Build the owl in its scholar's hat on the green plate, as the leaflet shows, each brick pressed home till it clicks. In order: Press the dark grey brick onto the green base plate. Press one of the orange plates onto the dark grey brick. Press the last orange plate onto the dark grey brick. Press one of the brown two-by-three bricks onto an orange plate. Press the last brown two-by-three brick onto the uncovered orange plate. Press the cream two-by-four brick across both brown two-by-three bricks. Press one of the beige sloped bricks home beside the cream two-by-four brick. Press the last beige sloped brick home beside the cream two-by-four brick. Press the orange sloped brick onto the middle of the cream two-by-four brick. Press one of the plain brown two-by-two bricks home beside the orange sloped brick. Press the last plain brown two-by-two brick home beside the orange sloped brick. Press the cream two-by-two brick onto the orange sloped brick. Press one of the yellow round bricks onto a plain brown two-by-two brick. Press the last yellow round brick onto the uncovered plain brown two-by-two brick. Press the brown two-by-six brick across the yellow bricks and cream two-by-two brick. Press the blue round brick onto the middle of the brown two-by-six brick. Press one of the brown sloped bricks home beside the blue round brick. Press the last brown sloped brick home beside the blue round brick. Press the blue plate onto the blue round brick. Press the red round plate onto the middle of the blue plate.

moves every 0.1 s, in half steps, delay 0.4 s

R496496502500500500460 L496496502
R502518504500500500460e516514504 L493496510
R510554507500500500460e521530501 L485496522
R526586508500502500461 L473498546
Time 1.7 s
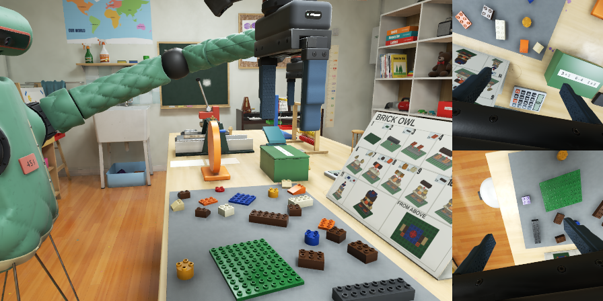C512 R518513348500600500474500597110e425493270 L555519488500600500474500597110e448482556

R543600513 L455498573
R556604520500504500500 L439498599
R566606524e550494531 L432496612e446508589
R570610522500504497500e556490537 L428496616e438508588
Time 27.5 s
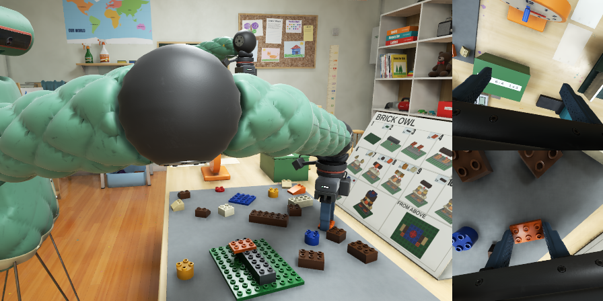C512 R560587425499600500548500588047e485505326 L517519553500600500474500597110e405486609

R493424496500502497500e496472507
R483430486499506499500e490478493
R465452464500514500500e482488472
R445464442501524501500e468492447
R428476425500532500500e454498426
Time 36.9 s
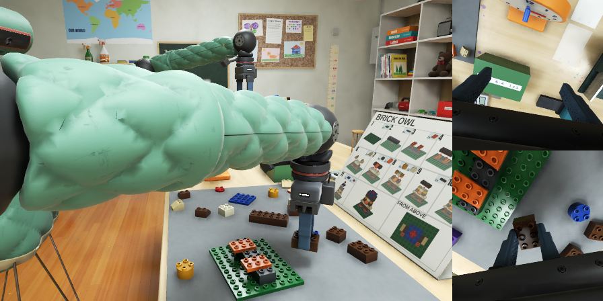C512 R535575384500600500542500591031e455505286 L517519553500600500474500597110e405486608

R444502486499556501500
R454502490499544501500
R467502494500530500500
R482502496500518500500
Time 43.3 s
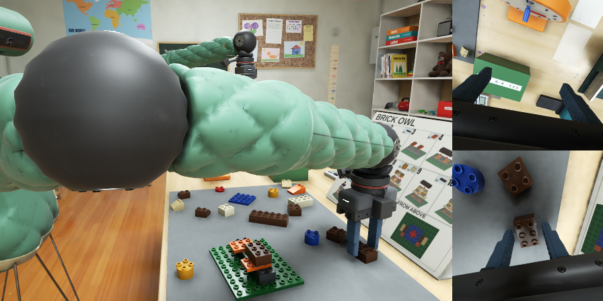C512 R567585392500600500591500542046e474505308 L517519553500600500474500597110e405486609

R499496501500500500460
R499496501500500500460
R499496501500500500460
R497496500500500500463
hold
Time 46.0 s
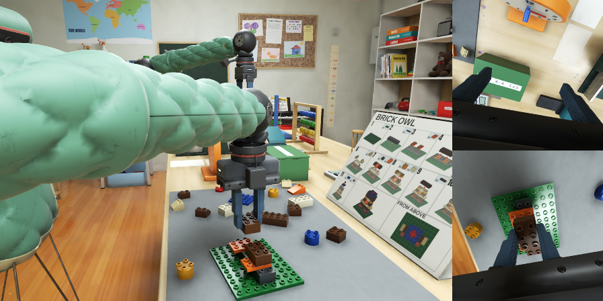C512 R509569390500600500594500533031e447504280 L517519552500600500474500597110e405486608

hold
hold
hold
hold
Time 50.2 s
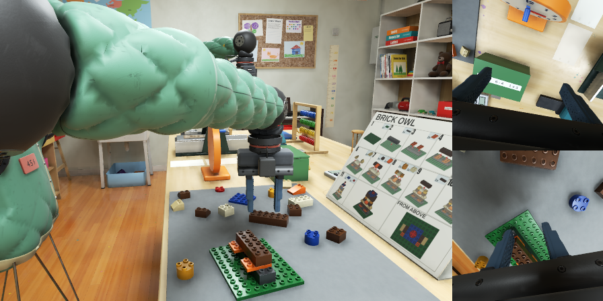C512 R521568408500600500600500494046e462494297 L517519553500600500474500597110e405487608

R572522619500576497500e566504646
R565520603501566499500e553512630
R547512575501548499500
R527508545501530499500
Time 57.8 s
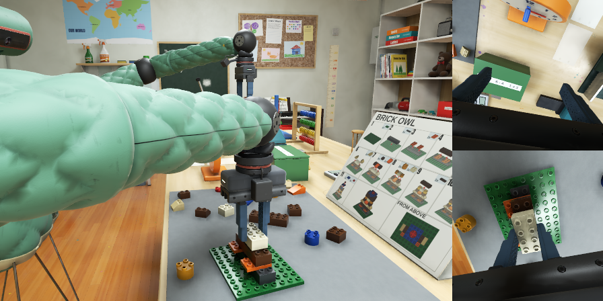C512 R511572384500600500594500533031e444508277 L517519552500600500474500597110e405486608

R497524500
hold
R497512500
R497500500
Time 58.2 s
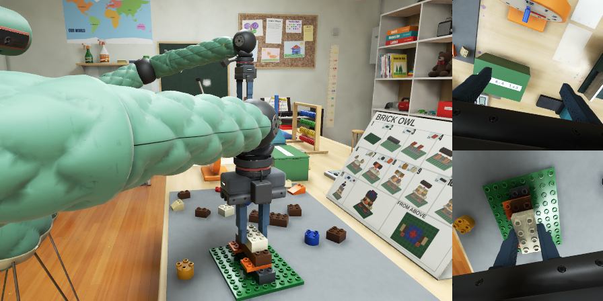C512 R511573384500600500594500533031e444508277 L517519552500600500474500597110e406486608

R497498500
hold
hold
hold
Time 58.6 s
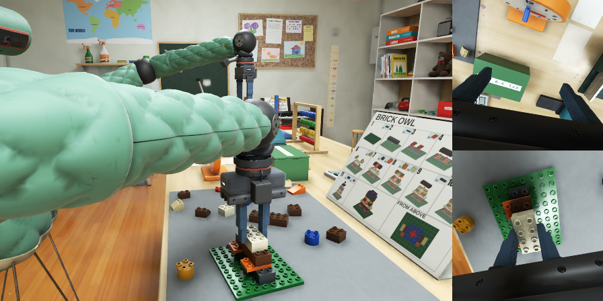C512 R511573384500600500594500533031e444507277 L517519553500600500474500597110e406487608

R497498503500500500515
hold
hold
hold
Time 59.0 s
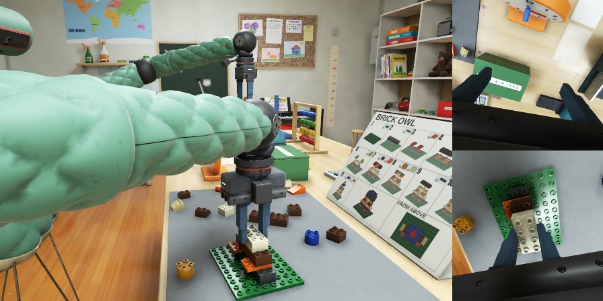C512 R511573384500600500594500533031e444508277 L517519553500600500474500597110e405486608

R497492500
R497466500
R497440503
R489442514500492500500e510478512
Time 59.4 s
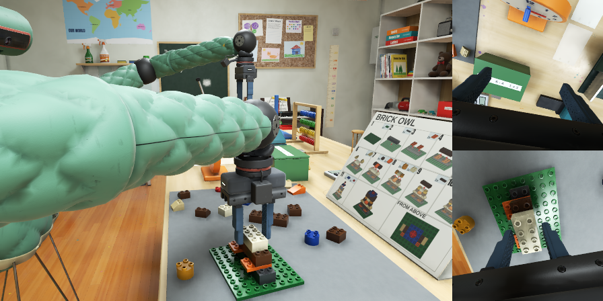C512 R511573384500600500594500533046e444508277 L517519552500600500474500597110e405486608

R478462529500482500500e516474518
R463480556500464500500e530476529
R450494579500448500500e543472541
R433508599500436500500e557470557
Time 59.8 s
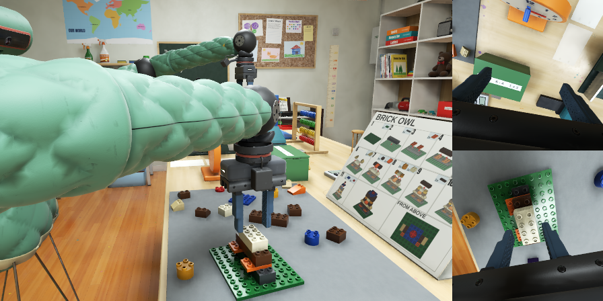C512 R511567384500600500594500533046e444506277 L517519552500600500474500597110e405486609

R429514606500430500500e564470564
R426520609500428500500e570474572
R426524609501428501500e573476580
R428528611501428501500e577480593
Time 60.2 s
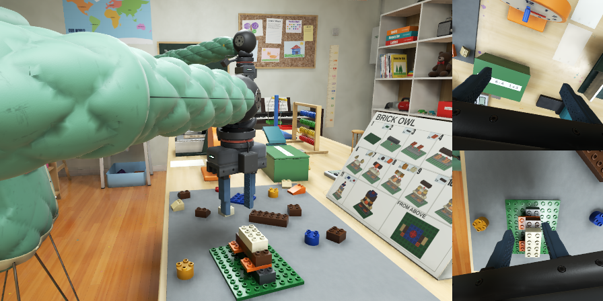C512 R504563394500600500584500555046e448501281 L517519553500600500474500597110e405487609

R426532612501426501500e580482604
R426532612500426500500e580486613
R428528608501430499500e575492616
R430526602501432501500e569498616
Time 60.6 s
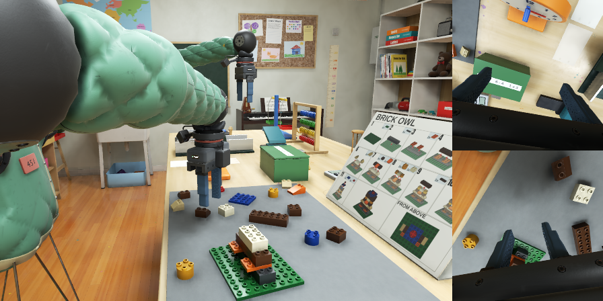C512 R488568419500600500540500592046e460495295 L517519553500600500474500597110e405486608

R437520592501440501500e561502607
R456514566501456501500e543506582
R471506542503472500500
R486502517503486500500
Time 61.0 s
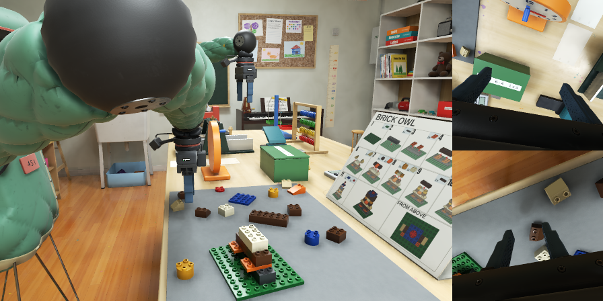C512 R473575442501600500489500599046e476491317 L517519553500600500474500597110e405486608

R493500504
hold
hold
hold
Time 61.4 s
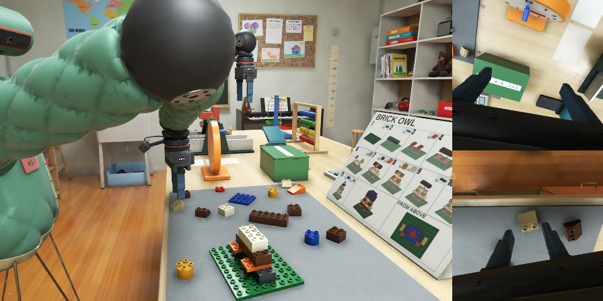C512 R465578455500600500461500592046e484490334 L517519553500600500474500597110e405486608

hold
R500498497
R500498494
hold
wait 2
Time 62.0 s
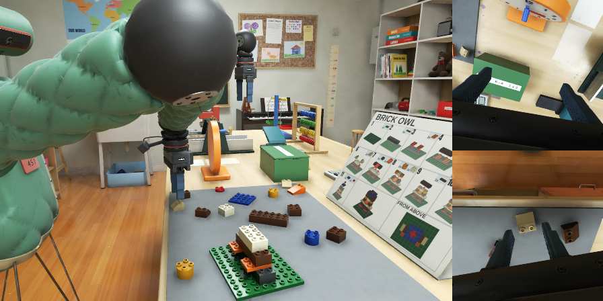C512 R464578455500600501460499592046e485490335 L517519553500600500474500597110e405486609

R500516500
R500534500500502500500
R500538500
R499530499e510518512
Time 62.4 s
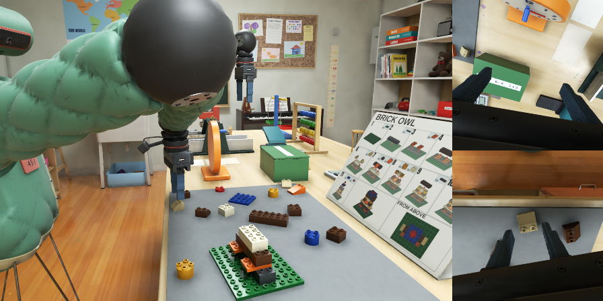C512 R465578455500600501460499592046e485490334 L517519553500600500474500597110e405486609

R499516499
hold
hold
hold
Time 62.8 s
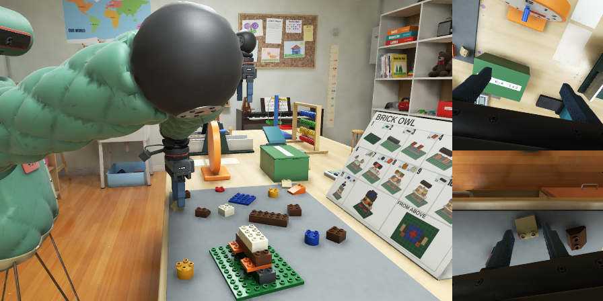C512 R465584455500600500461499592046e486494336 L517519553500600500474500597110e405486609

R499498499500500500460
R499498499500500500460
R499498499500500500460
R499498499500500500461
hold
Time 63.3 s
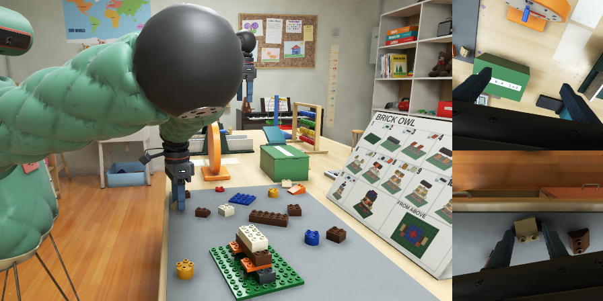C512 R465586455500600500461500592046e487494336 L517519553500600500474500597110e405486609

hold
R499494499
R499480499
R500464497
R508454486500510500500
R518452470500522500500
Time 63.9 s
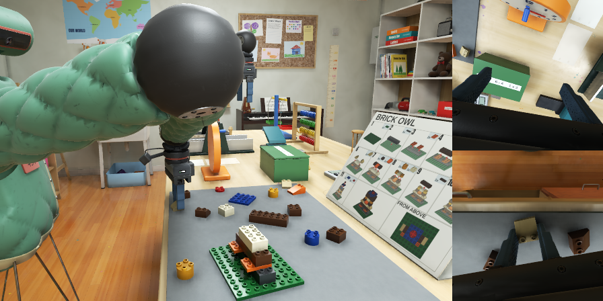C512 R465586455500600500461500592031e487494337 L517519553500600500474500597110e405486609

R535454443500542500500e463488432
R555456417500562500500e448494406
R568460399500576500500e439506393
R575462389500584500500e435516394
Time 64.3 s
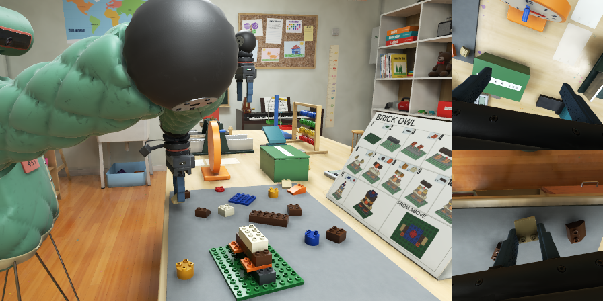C512 R466579453500600500466500594031e485492334 L517519553500600500474500597110e405486609

R575466389499584499500e437518404
R577468388499586499500e437522412
R577474388497586500500e442524422
R574478391497584500500e448526436
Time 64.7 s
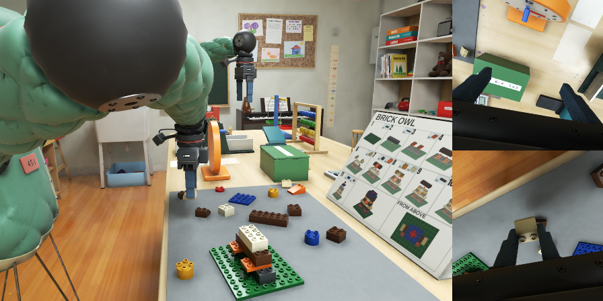C512 R478570436500600501511499599031e474490315 L517519553500600500474500597110e405486609

R571484396499580499500e452528443
R563490408499572499500e462524458
R547496434499552499500
R529500458499534499500
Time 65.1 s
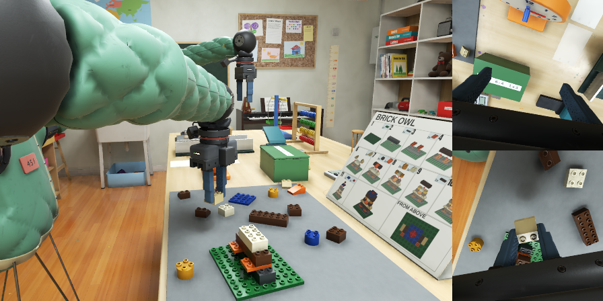C512 R494565413500600501567500574031e459494294 L517519553500600500474500597110e405486609

R512506481499516499500
R503510497
R497510503
R497506503
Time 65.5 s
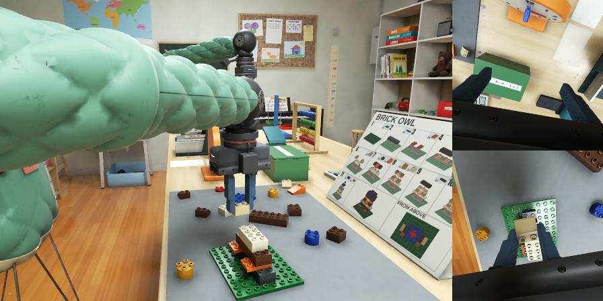C512 R506563397500600501592500540031e449500283 L517519552500600500474500597110e405487608

hold
hold
hold
hold
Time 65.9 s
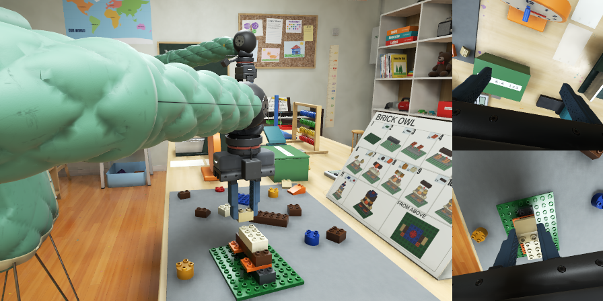C512 R507566394500600500594500533031e449501282 L517519553500600500474500597110e405487608

hold
R497498503
R496496504
hold
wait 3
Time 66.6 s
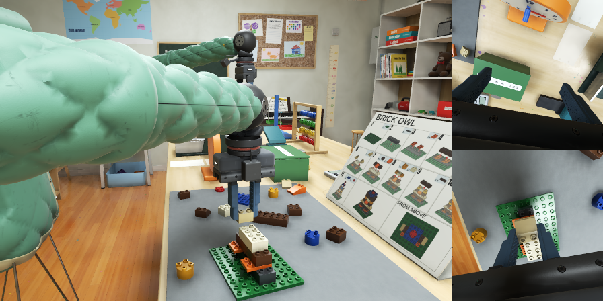C512 R507566394500600500594500533031e449501282 L517519552500600500474500597110e405487608

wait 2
R497508500
R499518499
R499522499
R499520499500502500500
R499514499
R499510501500500500500e513496512
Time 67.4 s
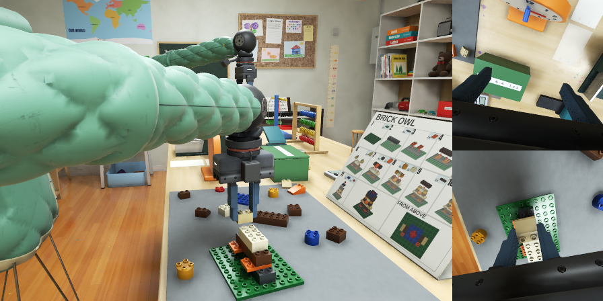C512 R507568394500600500594500533031e449502282 L517519553500600500474500597110e405487608

R499508501
R497506503
R497510500
R497508500
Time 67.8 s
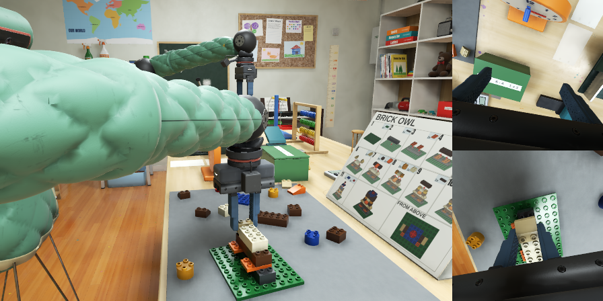C512 R507572394500600500595500533031e449504282 L517519552500600500474500597110e405487608

R497508500
hold
R497504500
R497498500
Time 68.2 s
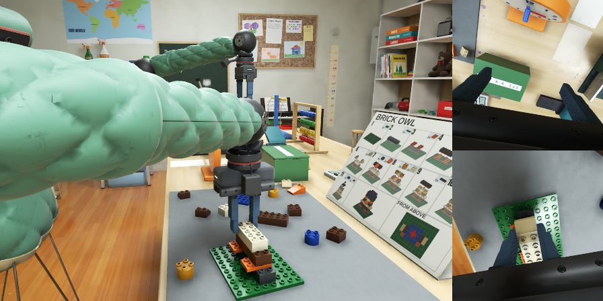C512 R507573394500600500594500533031e450503282 L517519553500600500474500597110e405486608

hold
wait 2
R497498500500500500515
hold
hold
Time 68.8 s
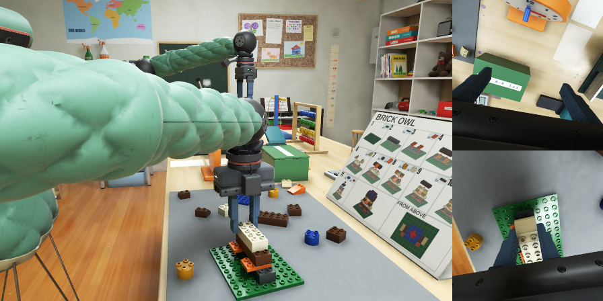C512 R507573394500600500594500533031e450503282 L517519553500600500474500597110e405487608

hold
R499480501
R499450501
R500436508e509474517
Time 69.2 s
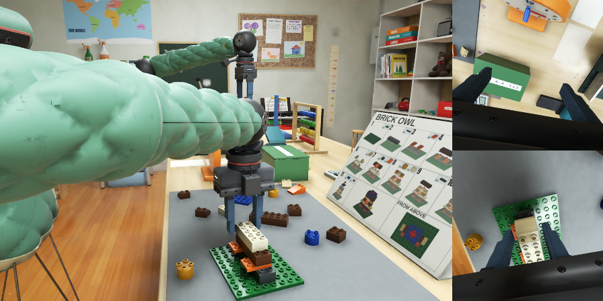C512 R507573394500600500594500533046e450503282 L517519553500600500474500597110e405486608

R505446521500502500500
R515466548500506500500
R529482577500510500500
R539492601499512501500e583454598
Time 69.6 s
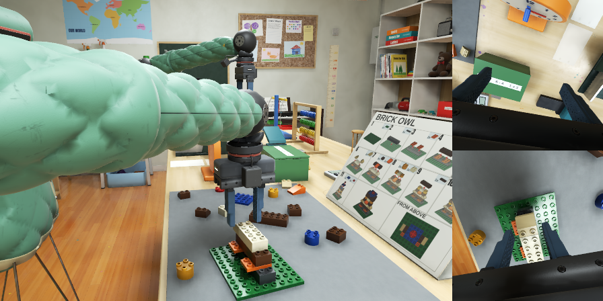C512 R508569394500600500594500533046e449503282 L517519552500600500474500597110e405486608

R544500616500514500500e588456614
R545508621500514497500e586466621
R545514623500516497500e585478625
R547516622501516499500e579486628
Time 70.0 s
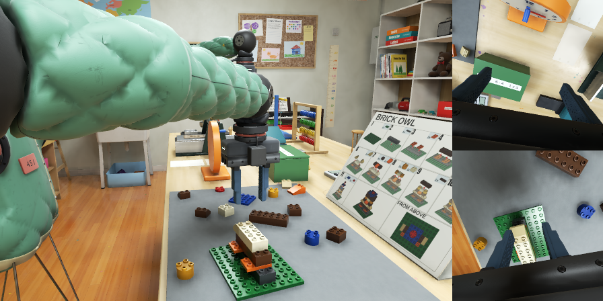C512 R512562406500600500596500528046e455496290 L517519553500600500474500597110e405487608

R547520622501516499500e572494627
R547524619501514499500e567504630
R547526622501514499500e563508634
R548526623501514499500
